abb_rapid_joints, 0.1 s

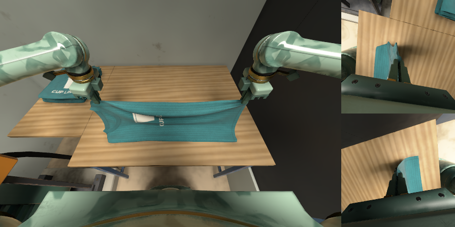R joints 105 57 -100 112 121 -110 1, 463 -305 210, 5 -16 -99, -100 1 -5, 4. L joints 96 57 -89 111 121 -119 4, 464 307 208, 4 17 -98, 100 0 4, 4. Torso joints 319. Base. Head 0 55. Camera 146 0 564, 57 0 -82, 0 -100 0
T_ROB_R: MoveAbsJ [105.5,57.2,-100.2,112.0,120.5,-110.4,1.0], vmax, fine, tool0;
T_ROB_R: g_MoveTo 3.7;
T_ROB_L: MoveAbsJ [95.9,57.2,-88.7,111.3,121.5,-119.1,4.1], vmax, fine, tool0;
T_ROB_L: g_MoveTo 4.2;
Set_torso [319.4];
Set_base [0.0,0.0,0.0];
Set_head [0.0,54.9];

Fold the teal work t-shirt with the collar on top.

T_ROB_R: MoveAbsJ [101.0,55.2,-98.6,106.1,116.3,-106.0,-4.3], vmax, fine, tool0;
T_ROB_R: g_MoveTo 1.5;
T_ROB_L: MoveAbsJ [91.5,55.0,-86.8,105.3,116.5,-114.7,-1.8], vmax, fine, tool0;
T_ROB_L: g_MoveTo 6.0;
